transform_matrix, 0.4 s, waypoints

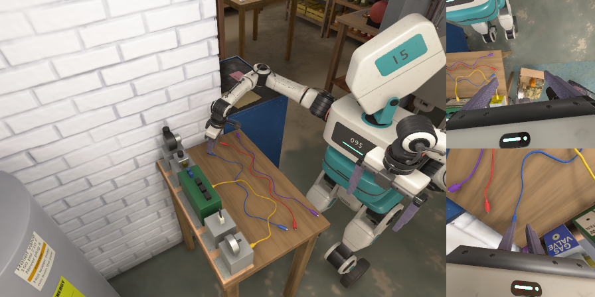R 484 -482 72, 15 -22 -96, 85 53 1, 29. L 390 215 344, 0 0 -100, 0 100 0, 128. Base. Camera 935 356 994, -38 -61 -70, -82 56 -5
right matrix: -0.512 0.846 0.145 0.484 0.817 0.533 -0.220 -0.482 -0.264 0.006 -0.965 0.072; gripper: 0.029
left matrix: -1.000 0.000 -0.001 0.390 0.000 1.000 -0.001 0.215 0.001 -0.001 -1.000 0.344; gripper: 0.128
base: 0.000 0.000 0.000

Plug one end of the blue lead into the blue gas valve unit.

right matrix: -0.424 0.899 0.110 0.471 0.868 0.438 -0.233 -0.505 -0.258 -0.003 -0.966 0.057
left matrix: -1.000 0.000 0.000 0.390 0.000 1.000 0.000 0.215 0.000 0.000 -1.000 0.344
